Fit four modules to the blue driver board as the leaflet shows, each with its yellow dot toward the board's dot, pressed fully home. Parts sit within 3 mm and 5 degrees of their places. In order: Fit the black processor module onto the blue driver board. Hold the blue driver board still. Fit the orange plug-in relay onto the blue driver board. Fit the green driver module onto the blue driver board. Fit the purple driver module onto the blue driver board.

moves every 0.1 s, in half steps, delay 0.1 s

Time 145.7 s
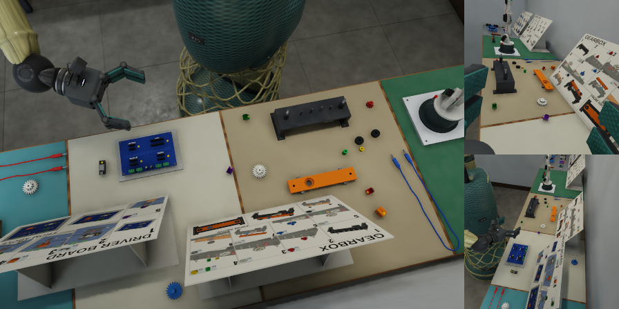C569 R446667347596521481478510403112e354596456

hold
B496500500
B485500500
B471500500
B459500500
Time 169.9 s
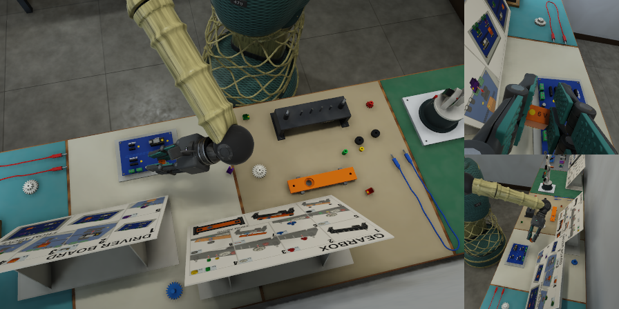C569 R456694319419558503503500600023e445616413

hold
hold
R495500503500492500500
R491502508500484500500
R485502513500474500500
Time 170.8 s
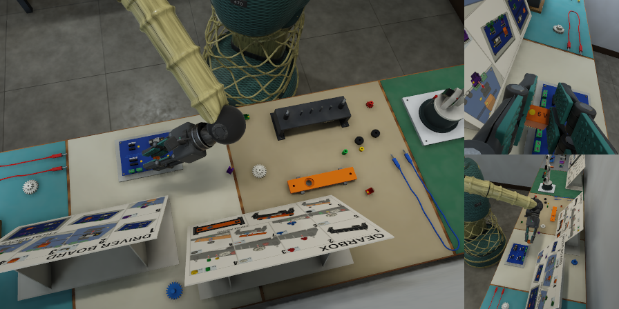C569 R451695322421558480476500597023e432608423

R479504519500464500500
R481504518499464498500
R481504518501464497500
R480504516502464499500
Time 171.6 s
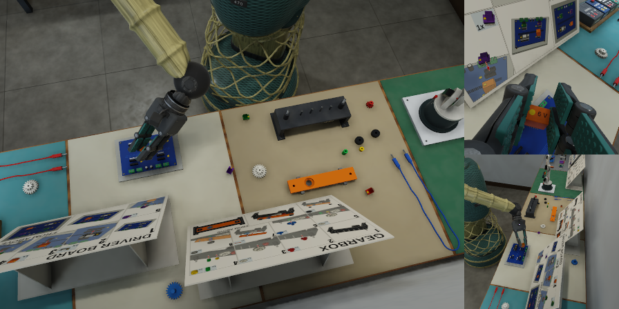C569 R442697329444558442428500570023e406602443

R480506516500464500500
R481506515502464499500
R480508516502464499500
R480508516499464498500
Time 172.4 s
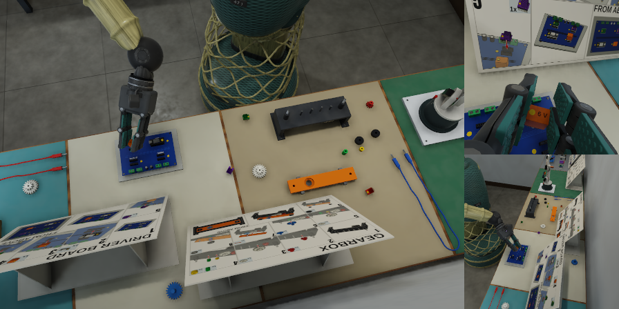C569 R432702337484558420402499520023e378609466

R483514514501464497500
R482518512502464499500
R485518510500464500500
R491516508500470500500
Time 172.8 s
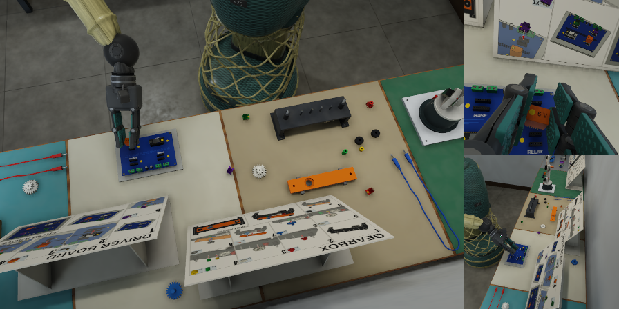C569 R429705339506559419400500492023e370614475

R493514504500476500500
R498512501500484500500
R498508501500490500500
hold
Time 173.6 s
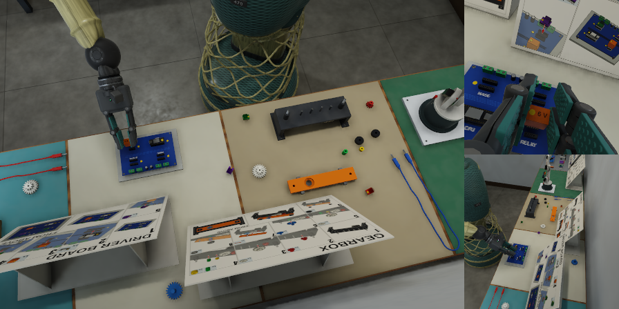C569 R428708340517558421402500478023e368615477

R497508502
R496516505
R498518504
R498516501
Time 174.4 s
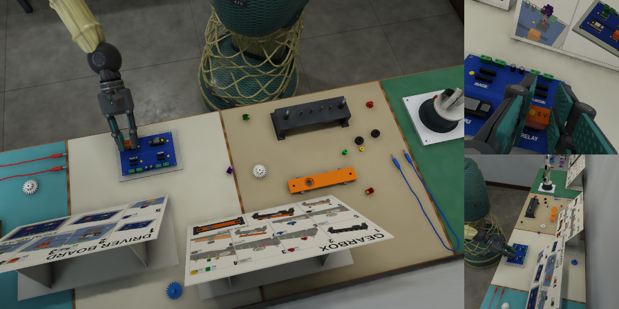C569 R427713341517558421402500478023e364621477

R503504501502500499500
R506504501
R506506501
hold
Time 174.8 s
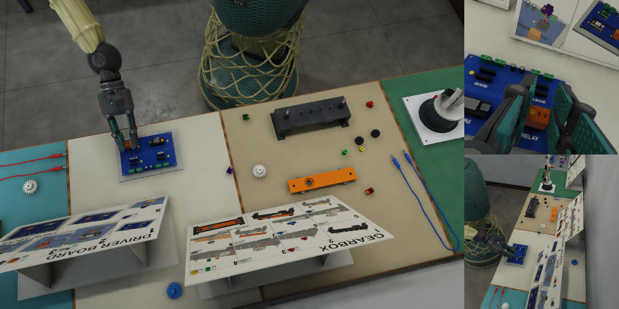C569 R427713341517558421402500478023e364621476

R501512502
R500516500
R500522500
R500526500
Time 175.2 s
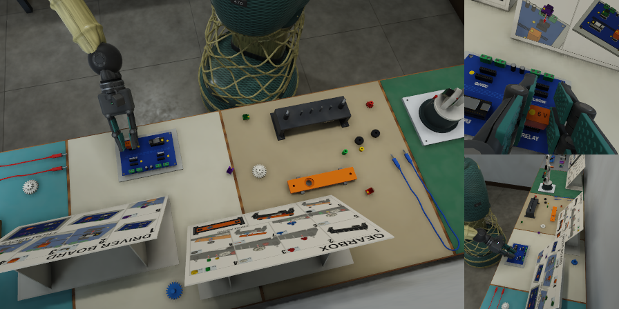C569 R427714341518558420402500478023e363623477

R500524500
hold
hold
R500510500
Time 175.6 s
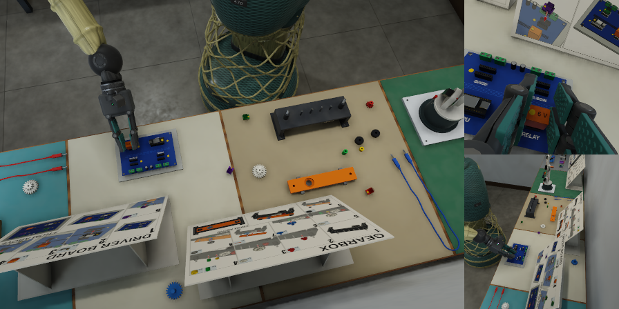C569 R427715341518558420402500478023e363624476

R500504500503500501513
R500502500
hold
hold
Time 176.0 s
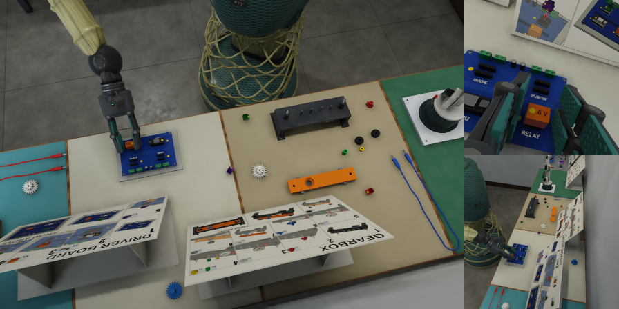C569 R427715341518559421402500478036e364623476

hold
hold
R502478499
R507454503
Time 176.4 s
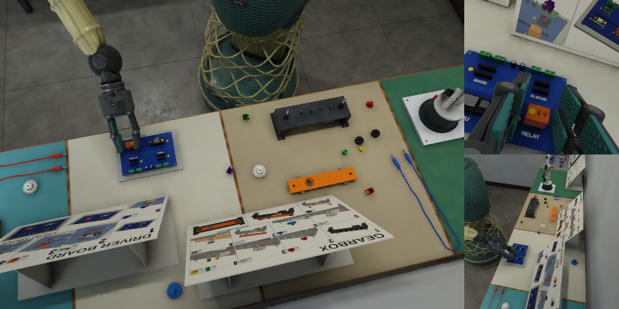C569 R427712341518558421402500478036e365621477

R537442511
R568446522e540442502
R589462529e536454493
R599474532503502501500e528474484
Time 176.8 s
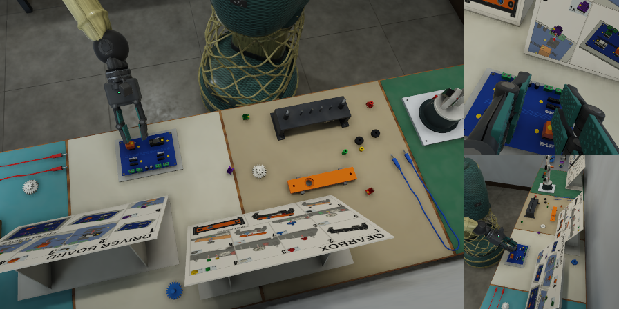C569 R442702346517559421402500479036e372610478

R602486533e525484473
R603492535e528484467
R606494535e532484462
R604496533503498501500e536486457
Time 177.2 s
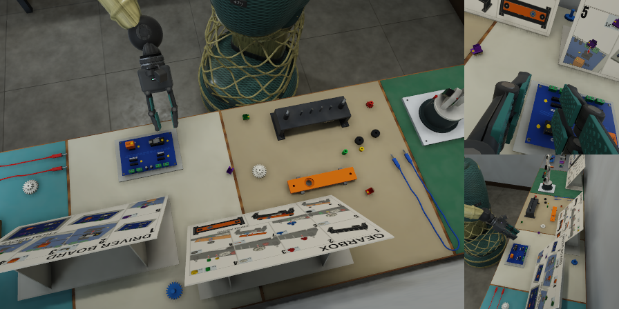C569 R465700354517560421402500479036e378606471

R604500533e541486453
R604504533e549484448
R604506533500500500500e553486443
R603508535
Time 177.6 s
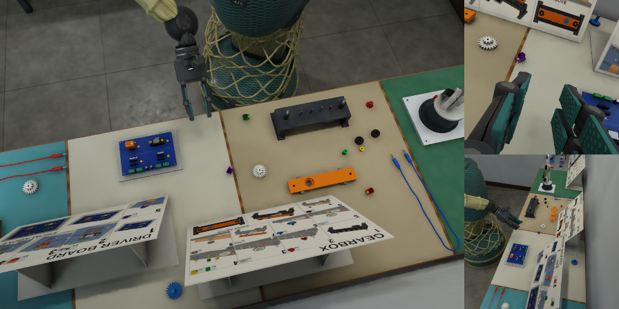C569 R485700360517560422402500479036e389602460

R602514533503500501500
R599520532
R584524528
R561526522
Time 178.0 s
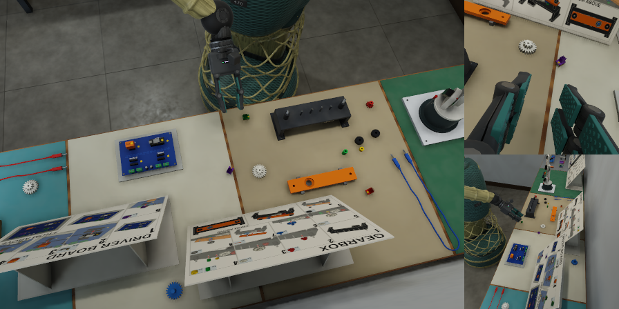C569 R506704368516561423402500480036e403601446

R538524513
R522520507
R509512503
hold
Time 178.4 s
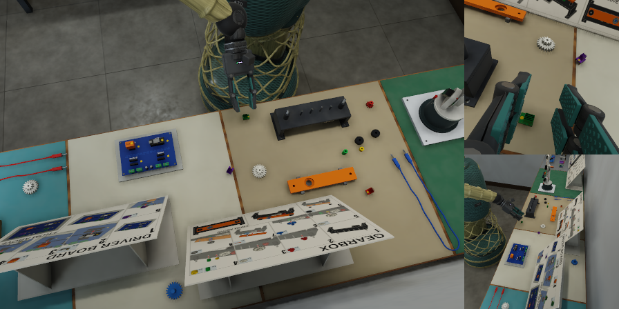C569 R511709370516561423402500479036e408603440

R500500500
hold
R502502499
R506518491500504500500
R509532484501506502500
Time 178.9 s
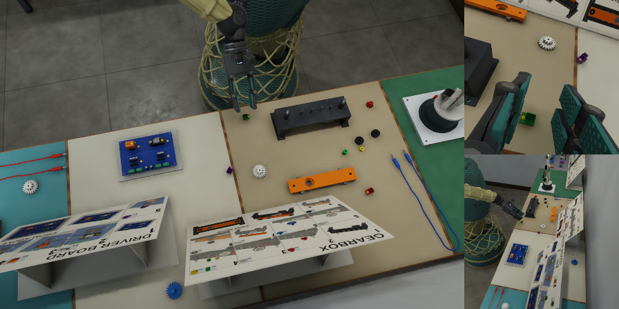C569 R511709369516561423402500480036e409604438

R509538484501506502500
R503532493
R500524500
R501516502
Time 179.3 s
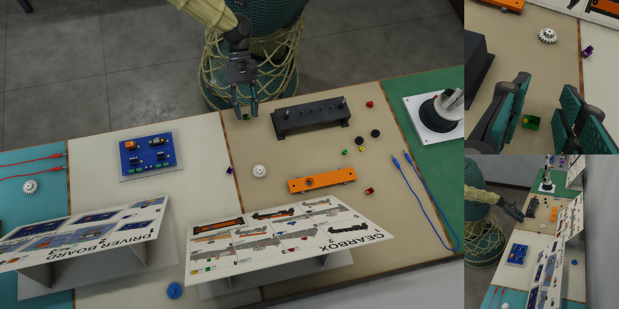C569 R512717367513562423401500483036e412609432

hold
R500502500
hold
hold
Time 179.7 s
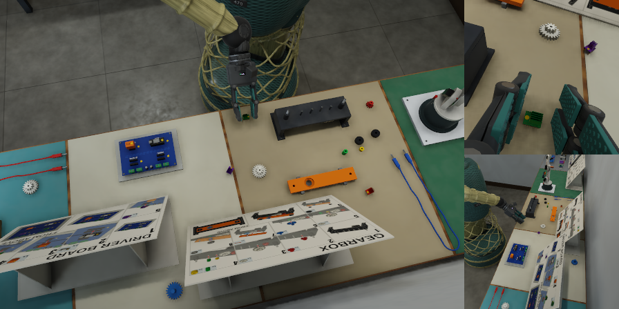C569 R513718367513562422401500483036e412610431

R500500500500500500464
hold
hold
hold
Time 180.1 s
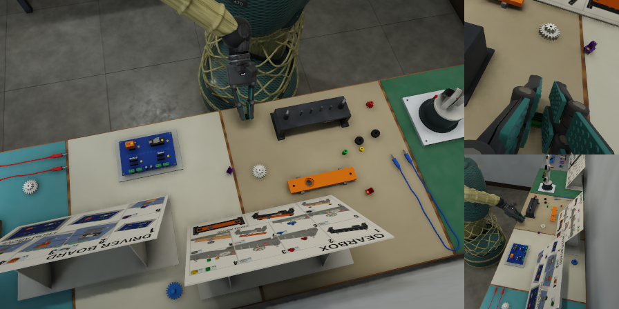C569 R513718367513562422401500483012e412610431

hold
hold
R497478499e500480517
R489458495e492466534
R463452481e467468551
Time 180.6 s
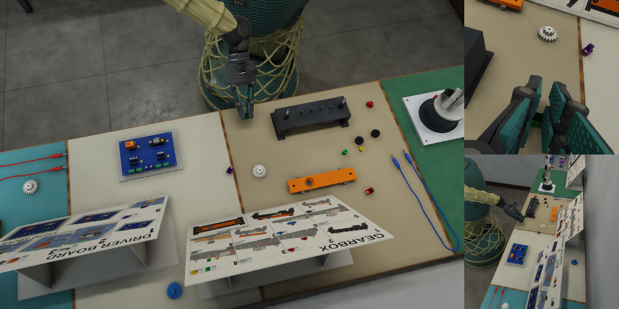C569 R511713366513562422401500483012e411606435

R436456466500498500500e448478562
R418464457e437488564
R415470456499498498500e441496559
R417478455e446500553
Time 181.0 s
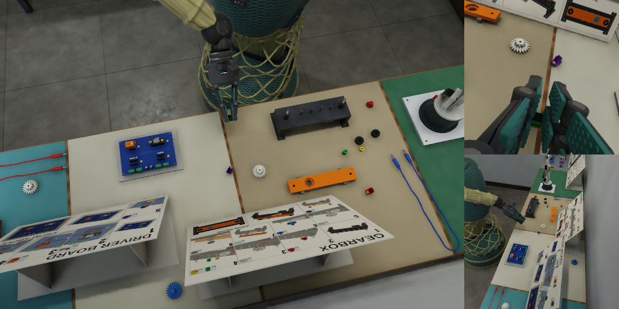C569 R493705357515561422402500481012e398603448

R413482453e453502548
R411486454e457504543
R412490455500498500500
R412494455
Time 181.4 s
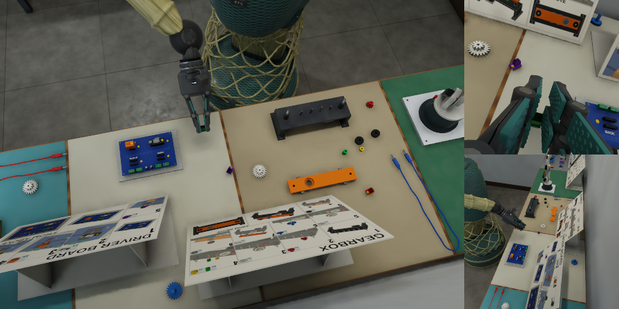C569 R476703347516561423402500480012e389605457

R411498454
R413504453
R417510455500498500500
R429516463
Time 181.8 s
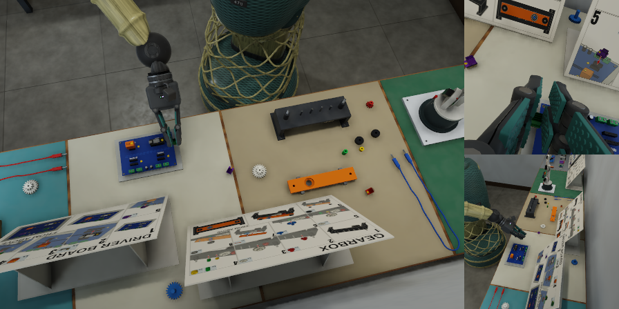C569 R455704336517562423402501479012e383607462

R448520472
R467522483
R484520491
R494512499
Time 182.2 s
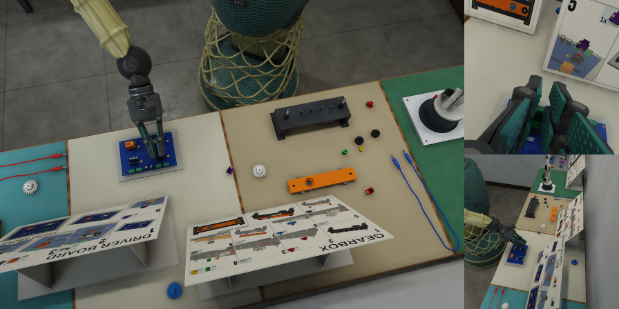C569 R449709333517562423402500479012e380611461

R500504500
hold
hold
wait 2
R500504500
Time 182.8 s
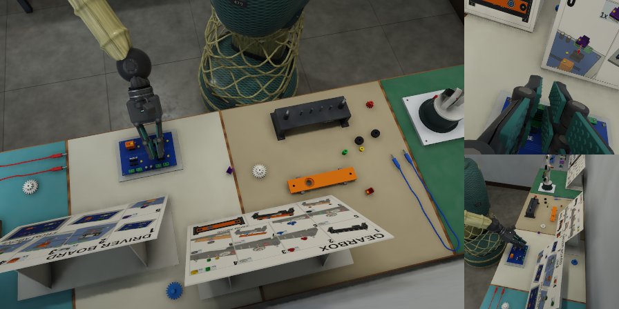C569 R449709333517562423402500479012e380612461

R502508499
R502510499
R500510500
R501510502
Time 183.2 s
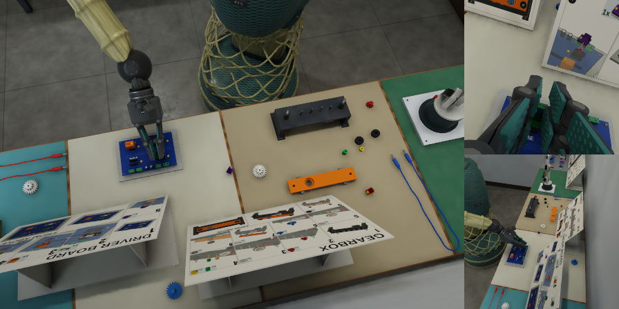C569 R449711333517562423402500479012e379614460

R500510500
R499508498
R497504499
R502504499
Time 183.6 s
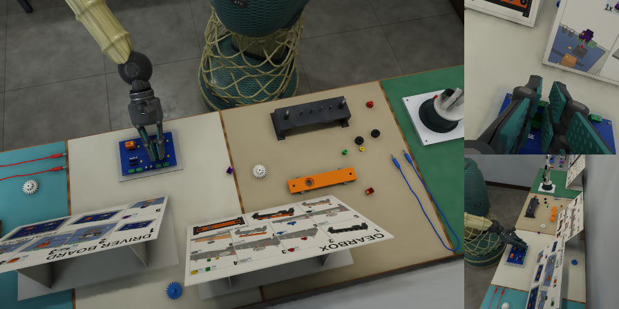C569 R448712333517562423402500479012e378615460

R506504501
R506504501
R503506501500498500500
R500512500
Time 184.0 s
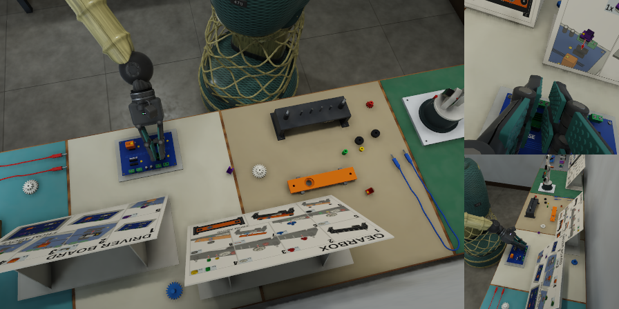C569 R449712333517561423402500479012e377616459

R500516500
R500522500
R500526500
R500526500
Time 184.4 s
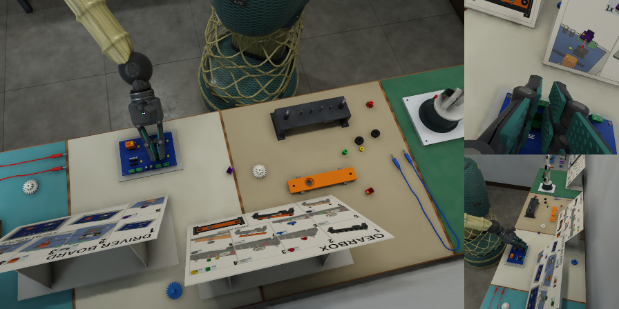C569 R449714333517560422402500478012e376618459

R502524499
hold
hold
R502508499
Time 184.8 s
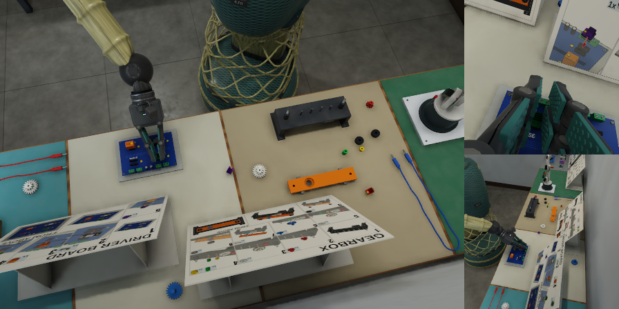C569 R449714333517561422402500478012e376618459

R502504499503500501513
R502502499
hold
hold
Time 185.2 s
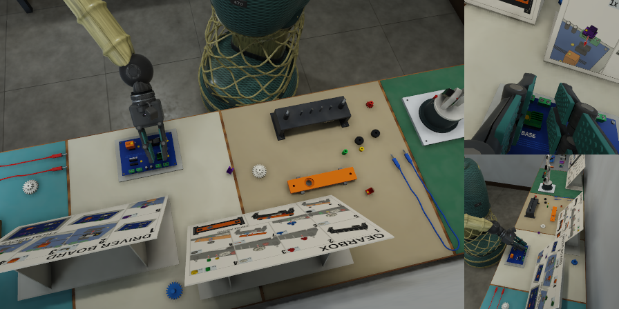C569 R449714333517562423402500478025e377617459

hold
hold
R500480500
R504458499500498500500
R528448498500488500500
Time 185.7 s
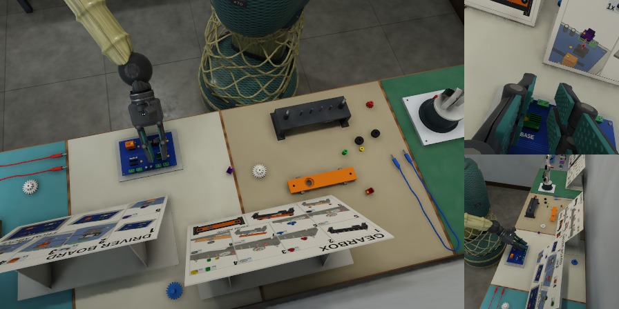C569 R450709333518561423403500477025e379613460

R552452491500476500512
R563466486500468500500
R569476488500466500500
R570484489499468498500
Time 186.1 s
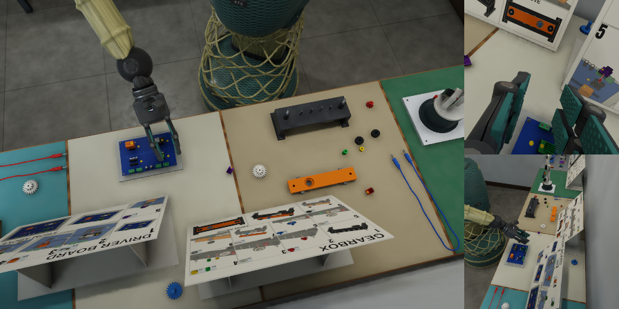C569 R462702331533561428410500457037e392601458

R572490488499468498500
R570496486499466498500
R573498487500466500500
R573502487500466500500e553494457
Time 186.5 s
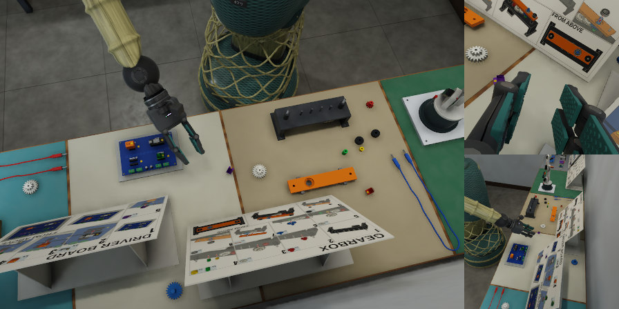C569 R477701328550561439423500436037e406595451

R573506487499466498500e539508454
R569514488499468498500e535516452
R567520489499468498500e533522452
R554524490499472498500e523528456
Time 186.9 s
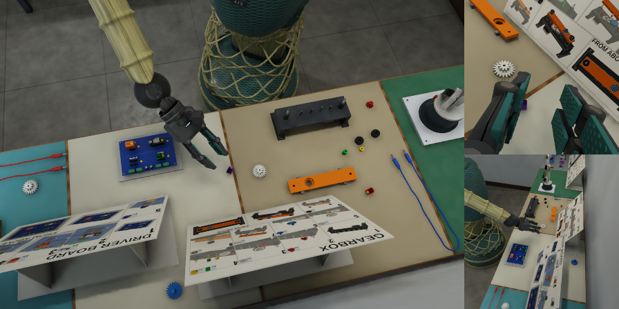C569 R495704325566560455443500418037e415598440

R536526493499478498500e513528462
R519524497500486500500e504524473
R510518501500490500500e499518484
hold
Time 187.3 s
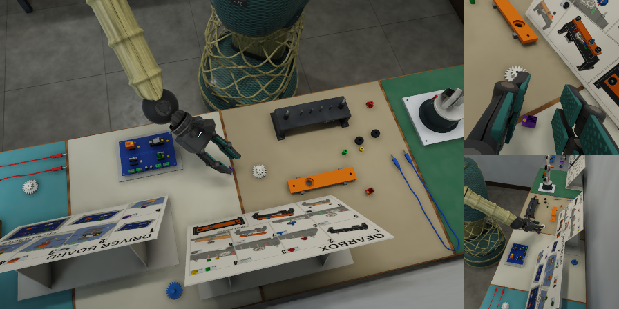C569 R498708325570560461452500412037e417603434

R500502500
hold
hold
R508518494500498500500
R512534489500496500500
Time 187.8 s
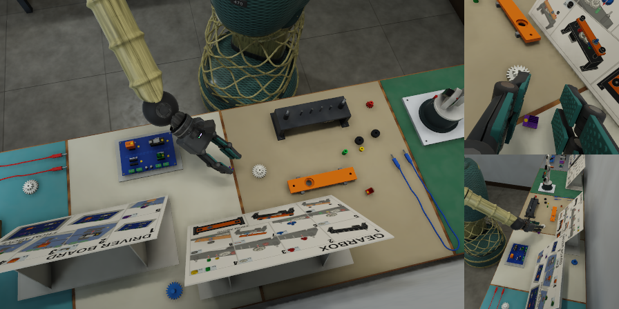C569 R499710324570560462453499412037e417604433

R511540491502496499500
R505532497
R501522502
R500514500
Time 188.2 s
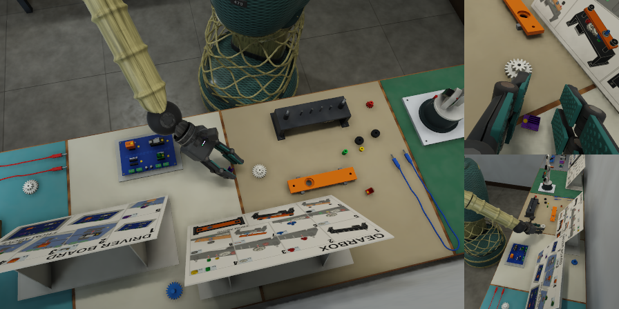C569 R500717323571560464454500411037e416610429

hold
hold
R501500502
hold
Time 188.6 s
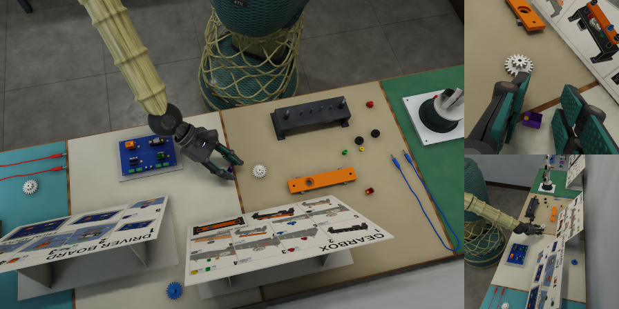C569 R500718323571560464454500411037e416610428

R500500500500500500463
hold
hold
hold
hold
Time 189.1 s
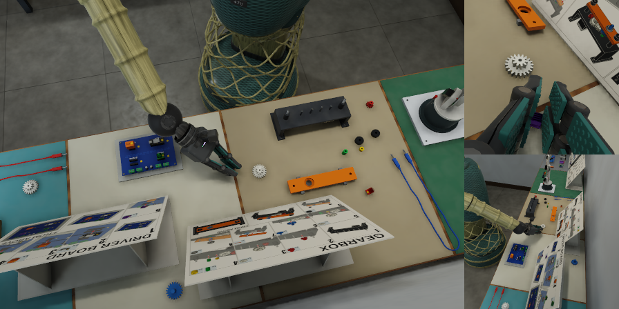C569 R500718323571560464454500411012e416610428

hold
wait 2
R500478500
R493456500498504501500
R468438502498516501500
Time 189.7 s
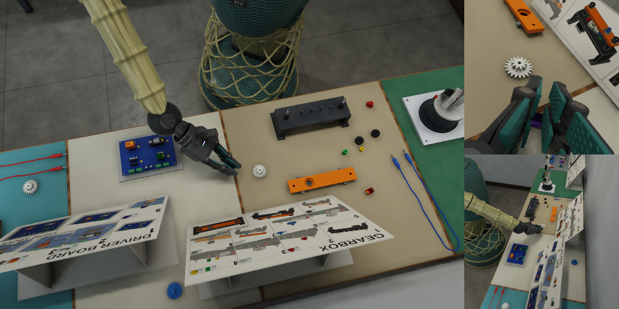C569 R500714323571560463453500412012e417607431

R440436507500528500500
R416446508500532500500
R407462509500532500500
R402474508501534502500
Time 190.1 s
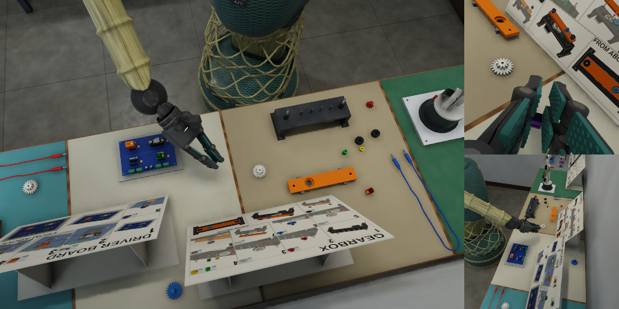C569 R483702324561560448435500424012e410598444

R399482508501534502500
R397488509501534502500
R397496509500534500500
R397502509500534500500
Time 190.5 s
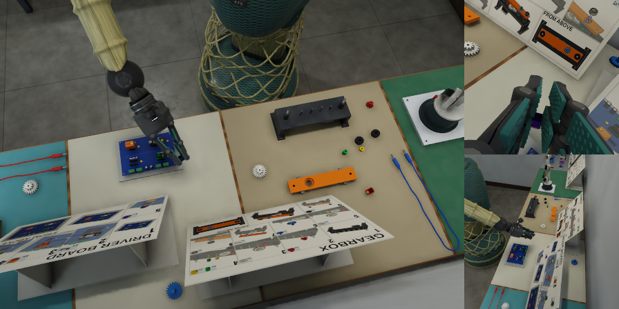C569 R461699326545560434418500443012e399596456

R397506509501534502500
R400514509501534502500
R405520509500534500500
R421528508500528500500
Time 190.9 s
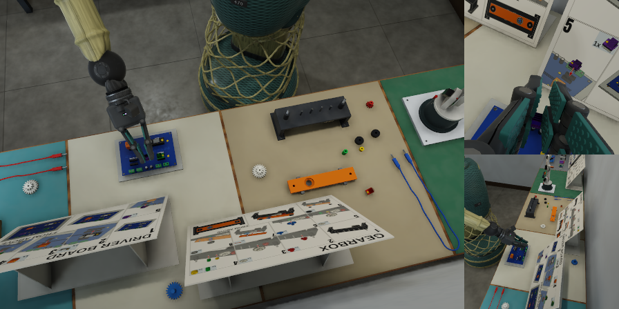C569 R439702328527560425406500466012e386602464

R441530506501522502500
R467526501499516503500
R484522501498510501500
R493514500
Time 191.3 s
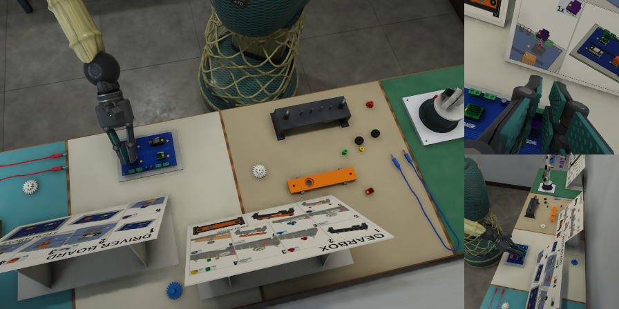C569 R429709329517560422402500479012e376612466

R498504501500502500500
R503498501
hold
hold
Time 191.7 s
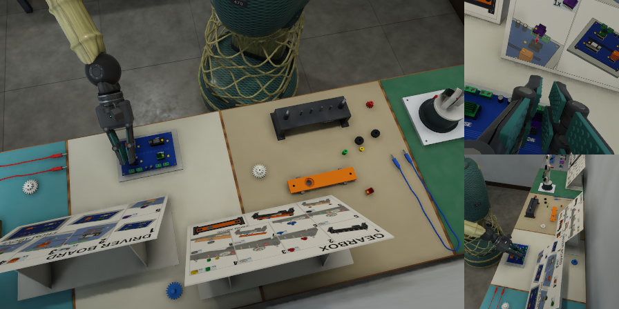C569 R429709329516560422402500479012e375612466

R500506500
R502510499
R502512499
R500510500
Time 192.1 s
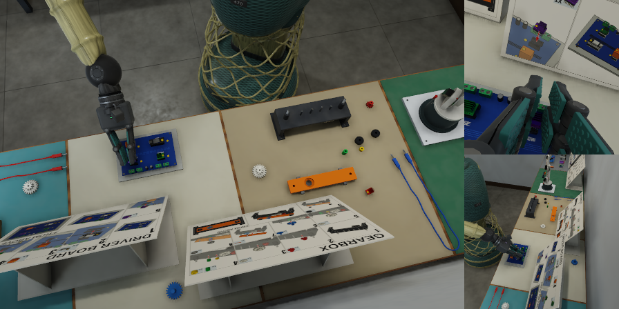C569 R429711328517560422402500479012e374614466

R501508502499500498500
R500510500
R497508499
R497504499
